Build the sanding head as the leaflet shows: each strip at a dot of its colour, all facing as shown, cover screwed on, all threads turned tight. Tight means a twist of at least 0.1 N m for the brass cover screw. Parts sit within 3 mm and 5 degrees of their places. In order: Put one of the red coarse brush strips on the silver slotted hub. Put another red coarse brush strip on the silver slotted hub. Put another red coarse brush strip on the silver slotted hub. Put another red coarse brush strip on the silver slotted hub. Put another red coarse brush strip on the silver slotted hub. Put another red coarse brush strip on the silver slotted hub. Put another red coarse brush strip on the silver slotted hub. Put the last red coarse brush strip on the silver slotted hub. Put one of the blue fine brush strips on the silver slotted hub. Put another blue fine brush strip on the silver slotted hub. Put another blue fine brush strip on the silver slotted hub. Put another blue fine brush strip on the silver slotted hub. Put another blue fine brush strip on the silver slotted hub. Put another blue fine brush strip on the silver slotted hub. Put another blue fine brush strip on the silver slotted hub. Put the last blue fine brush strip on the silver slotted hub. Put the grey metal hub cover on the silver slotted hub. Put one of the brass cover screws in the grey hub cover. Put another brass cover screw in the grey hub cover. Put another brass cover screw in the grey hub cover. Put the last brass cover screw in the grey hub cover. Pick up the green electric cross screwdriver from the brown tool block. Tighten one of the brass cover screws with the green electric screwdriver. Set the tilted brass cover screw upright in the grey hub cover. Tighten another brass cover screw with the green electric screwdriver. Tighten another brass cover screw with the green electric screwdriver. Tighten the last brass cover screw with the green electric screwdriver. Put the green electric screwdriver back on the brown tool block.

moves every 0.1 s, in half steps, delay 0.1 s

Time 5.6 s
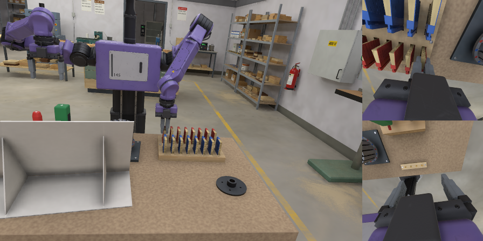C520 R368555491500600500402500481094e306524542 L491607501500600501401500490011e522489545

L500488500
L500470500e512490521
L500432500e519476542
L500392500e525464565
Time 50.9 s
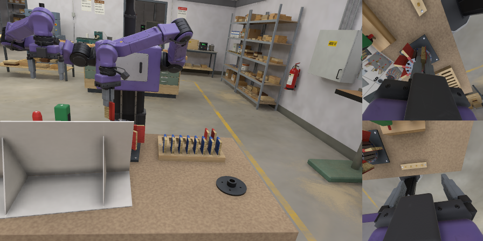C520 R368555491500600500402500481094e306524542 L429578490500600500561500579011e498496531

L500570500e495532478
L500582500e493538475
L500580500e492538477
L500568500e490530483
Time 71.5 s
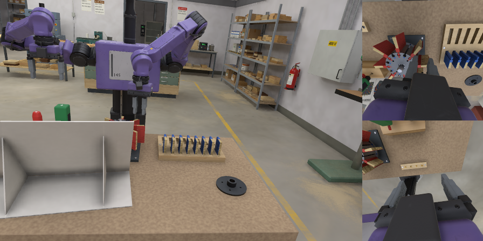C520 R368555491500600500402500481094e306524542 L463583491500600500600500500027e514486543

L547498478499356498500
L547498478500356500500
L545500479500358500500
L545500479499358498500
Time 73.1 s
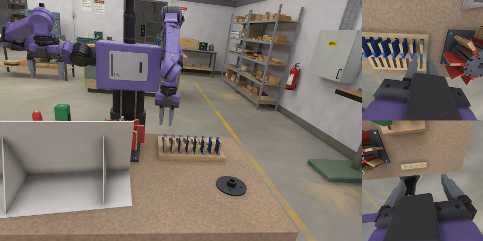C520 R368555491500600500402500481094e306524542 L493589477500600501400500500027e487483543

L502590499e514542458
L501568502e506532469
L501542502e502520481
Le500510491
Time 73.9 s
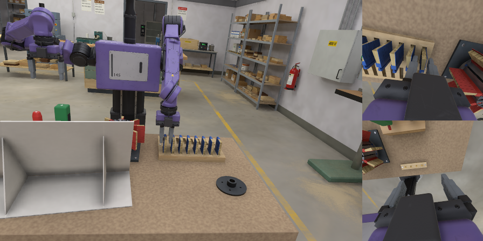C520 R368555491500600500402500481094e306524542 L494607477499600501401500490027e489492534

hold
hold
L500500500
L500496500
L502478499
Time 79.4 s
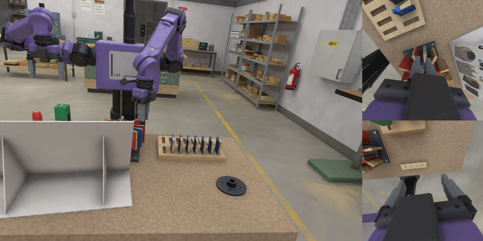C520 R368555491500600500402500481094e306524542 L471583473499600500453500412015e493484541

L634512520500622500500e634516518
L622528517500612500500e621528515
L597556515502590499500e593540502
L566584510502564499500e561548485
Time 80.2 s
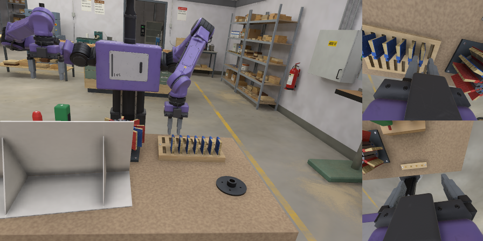C520 R369555491500600500402500481094e306524542 L502599478500600501401500489027e524494541

L500536500
L498518501
hold
hold
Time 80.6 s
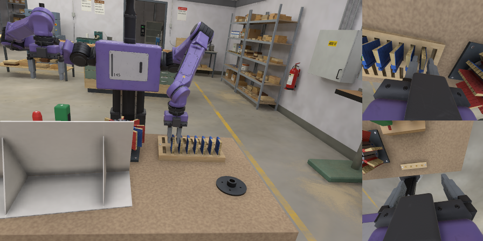C520 R368555491500600500402500481094e306524542 L502607478500600501401500490027e523497537

hold
L500498500500500500473
hold
hold
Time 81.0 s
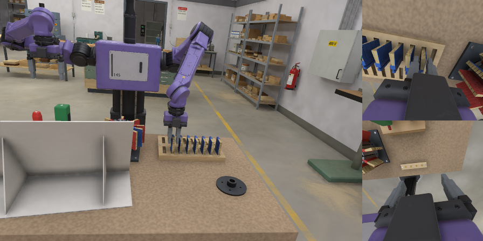C520 R368555491500600500402500481094e306524542 L502607478500600500401500490011e523497537

L500500500
L501496502
L501478502
L500452500
L500408500
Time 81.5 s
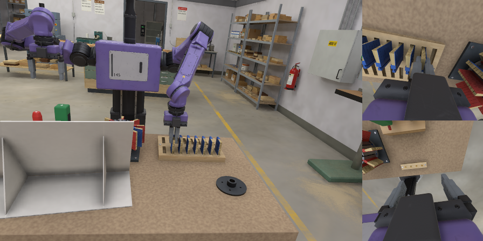C520 R368555491500600500402500481094e306524542 L502607478500600500401500490011e523497538

L495370498e506450552
L481348493500496500500
L458346486502490499500
L423370471502480499500
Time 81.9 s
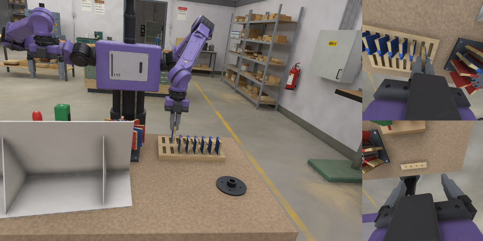C520 R368555491500600500402500481094e306524542 L501588477500600500401500489011e523489545

L389400458502470499500
L358440448500464500500e398496461
L342470442498460501500
L343492444498462501500
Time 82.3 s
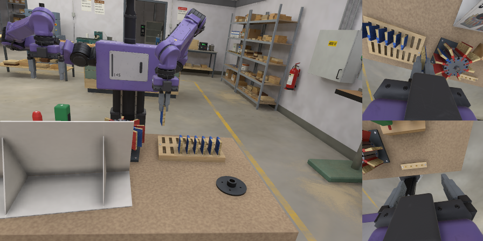C520 R369555491500600500402500481094e306524542 L486570471501600501403501475011e511484545

L356504449498464501500
L384520458499470503500
L413536469499478503500
L450540481
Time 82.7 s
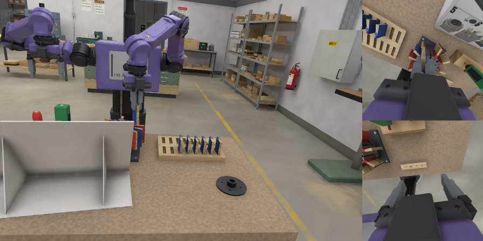C520 R368555491500600500402500481094e306524542 L461569463501600501411501455011e492489536

L478536490498494501500
L496522495
hold
hold
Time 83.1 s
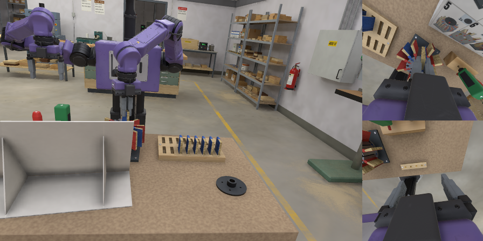C520 R368555491500600500402500481094e306524542 L455575460500600500413500450011e488494533

hold
L500502500
L501506502
L501512502
L501518502
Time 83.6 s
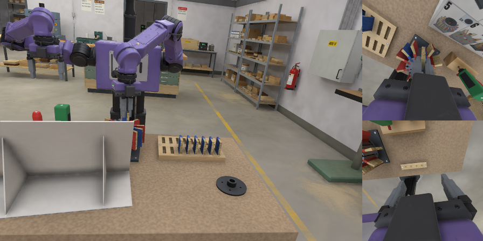C520 R368555491500600500402500481094e306524542 L455576460500600500413500450011e487494533

L500534500
L500550500
L500570500
L501580502e499530478
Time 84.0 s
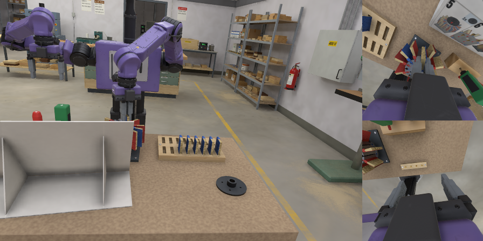C520 R368555491500600500402500481094e306524542 L455581460500600500413500450011e487496531

L501578502e500532480
L500568500e501530482
L500546500
L500526500
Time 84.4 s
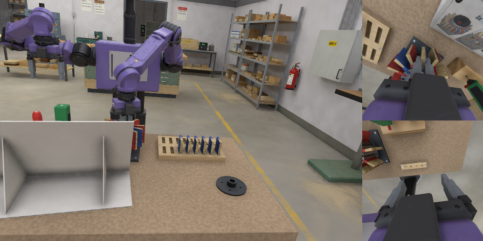C520 R368555491500600500402500481094e306524542 L455594460500600500413500450011e487501528

L500512500
hold
hold
hold
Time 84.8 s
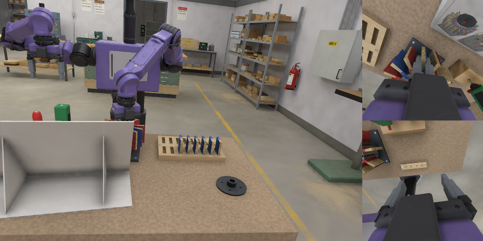C520 R368555491500600500402500481094e306524542 L455597460500600500413500450011e486502527

L500500500500500500510
L500500500500500500504
hold
hold
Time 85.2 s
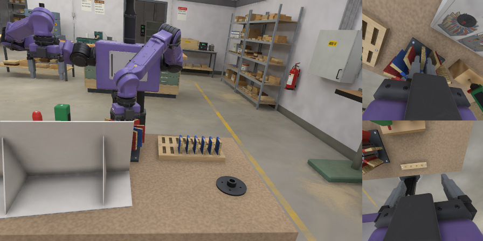C520 R368555491500600500402500481094e306524542 L455597460500600500413500450015e486502527

L501496502
L501478502
L500456500
L500432500
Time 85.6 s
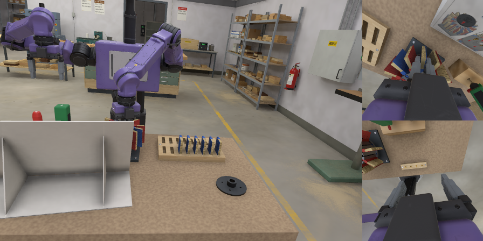C520 R368555491500600500402500481094e306524542 L455596460500600500413500450015e486502527

L503424501
L518436505500504500500
L539460513500508500500
L575482525500516500500
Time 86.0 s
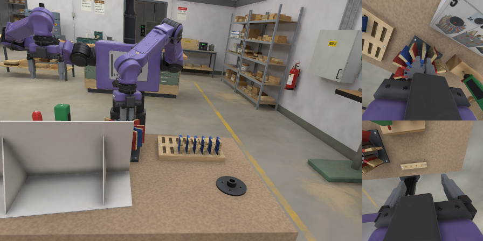C520 R368555491500600500402500481094e306524542 L456584461500600500413500451015e488497531

L611494535500522500512
L642498545503530501500e605464538
L658500553503534501500e619470545
L666500556503536501500e624478551
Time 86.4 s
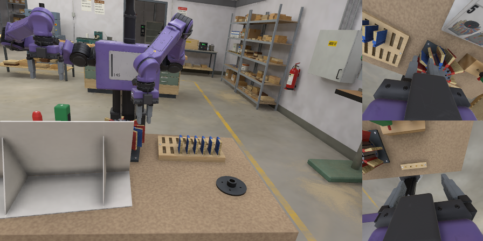C520 R368555491500600500402500481094e306524542 L474583466500600500407500463027e499490536

L664506555502536499500e618488556
L646522550502532499500e603502548
L623544543502528499500
L588572530502520499500
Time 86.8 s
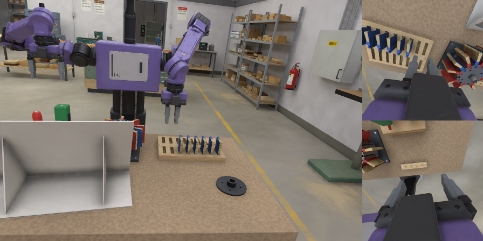C520 R369555491500600500402500481094e306524542 L500585475499600500402499482027e519487544

L559594519502512499500
L531600510
L512592503
L503568501
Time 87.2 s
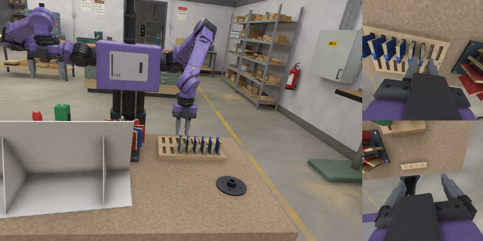C520 R369555491500600500402500481094e306524542 L510599479499600501401499489027e527493544

L501546502
L501524502
hold
hold
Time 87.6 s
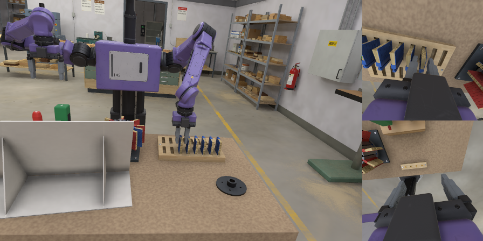C520 R368555491500600500402500481094e306524542 L510607479500600501401500489027e526497540

hold
L500500500500502500473
hold
hold
hold
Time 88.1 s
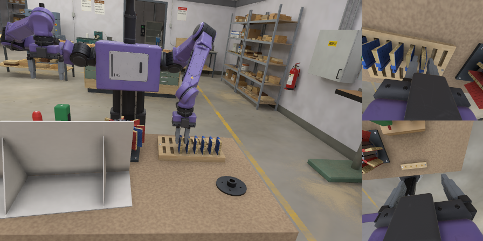C520 R368555491500600500402500481094e306524542 L510607479500600501400500490027e526497540

hold
hold
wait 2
L500496500e505500502
L500476500e507490510
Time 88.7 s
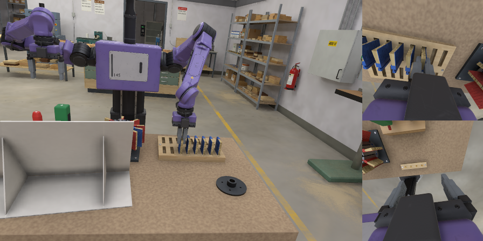C520 R368555491500600500402500481094e306524542 L510607479500600501400500490011e526497540

L498446501e506476523
L497398499e505456544
L493358499e500444557
L473338493500502500500e487442554
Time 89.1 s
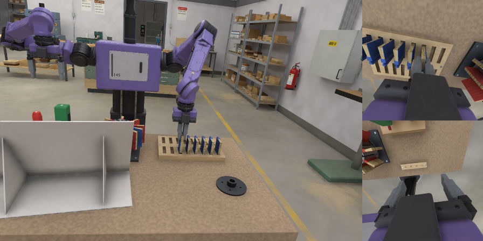C520 R369555491500600500402500481094e306524542 L510600479500600501400500490011e527494543

L445344485500508500500e471448537
L402376472500514500500e447464504
L365412460502520499500e427482474
L336450454502524499500e410500451
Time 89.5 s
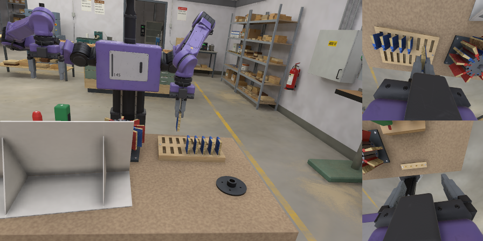C520 R369555491500600500402500481094e306524542 L503575477500600500400500493011e523485550

L321476450500526500500e399516438
L317492450498528501500e394528436
L317500451498528501500e390540436
L325502453498526501500e389552441
